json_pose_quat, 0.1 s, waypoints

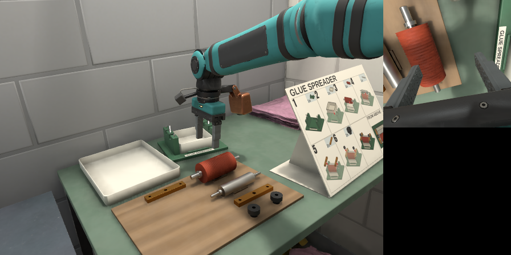R 647 -109 912, 3 8 -100, 99 -16 2, 78. Base. Camera 59 404 1256, 74 -57 -36, -64 -77 -8
{"arm": {"position": [0.647, -0.109, 0.912], "rotation": [0.021, -0.760, -0.648, -0.038], "gripper": 0.078}, "base": [0.000, 0.000, 0.000]}

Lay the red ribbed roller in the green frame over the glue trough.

{"arm": {"position": [0.602, -0.095, 0.906], "rotation": [0.003, -0.741, -0.672, -0.002]}}
